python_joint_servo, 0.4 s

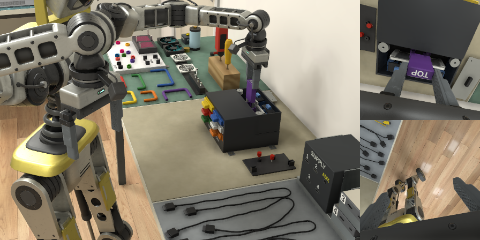R joints 11 116 16 118 -54 100 -131, 290 -349 413, 0 0 -100, -29 -96 0, 110. L joints 66 67 -61 85 -100 96 49, 457 434 197, 0 0 -100, -55 83 0, 42. Torso joints 473. Base. Camera 691 -1079 931, -26 82 -50, 95 31 1
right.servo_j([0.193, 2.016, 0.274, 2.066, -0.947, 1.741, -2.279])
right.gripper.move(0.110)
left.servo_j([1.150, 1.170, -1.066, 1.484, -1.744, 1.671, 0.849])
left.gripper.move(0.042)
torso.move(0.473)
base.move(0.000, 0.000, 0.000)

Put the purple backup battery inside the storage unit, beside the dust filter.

right.servo_j([0.194, 2.015, 0.272, 2.067, -0.948, 1.742, -2.279])
left.servo_j([1.118, 1.168, -1.071, 1.465, -1.741, 1.627, 0.833])
left.gripper.move(0.035)
